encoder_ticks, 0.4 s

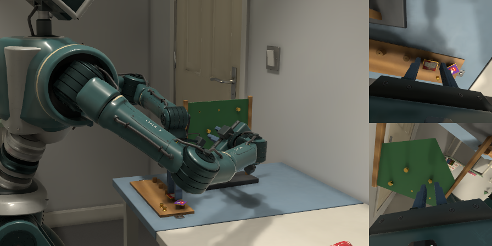R joints 47 37 -57 81 -32 55 -132, 508 -43 173, 2 100 0, -76 1 -65, 21. L joints 76 -1 -97 91 75 -83 87, 350 -98 34, 1 -1 -100, -12 -99 0, 49. Torso joints 364. Base. Camera -292 -1390 522, 45 87 -20, 89 -46 1
2584,2473,1405,2964,1687,2676,543,21,2911,2032,942,3082,2904,1101,3042,49,364,0,0,2048

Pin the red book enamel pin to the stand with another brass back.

2584,2473,1405,2964,1687,2676,543,21,2910,2032,942,3081,2904,1101,3042,0,364,0,0,2048
